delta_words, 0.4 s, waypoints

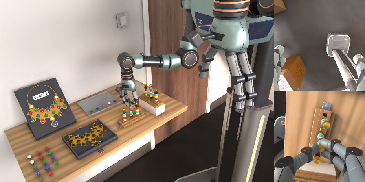R -81 630 986, 1 100 0, -80 0 60, 3, tips 0 -10 145, 12 10 146, -12 10 146. L 163 244 427, 0 100 0, -29 0 96, 126, tips 0 75 145, 12 -74 147, -12 -74 147. Base. Camera 739, -4 49 87, 100 8 0

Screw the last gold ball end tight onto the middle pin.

R left 3 down 1 near 2 cw 53 close 3t500511495i500492497m500492497 L right 0 tipaway 0 B500500500
